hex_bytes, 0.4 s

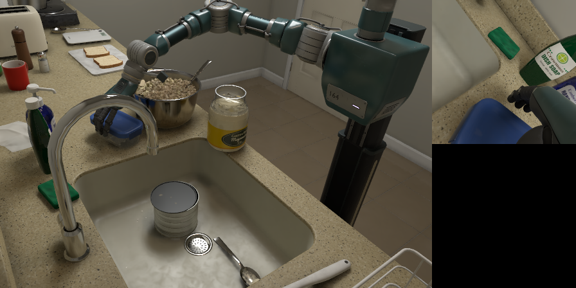R -252 588 939, -5 100 7, -60 3 -80, 96, tips 16 -21 118, 21 114 119, 4 115 120, -12 116 117, -28 112 97. Camera 824, 4 56 82, 100 -7 0

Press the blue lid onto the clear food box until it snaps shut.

7F87F97A68008008000167F2802801800800800800800800800800800800800800
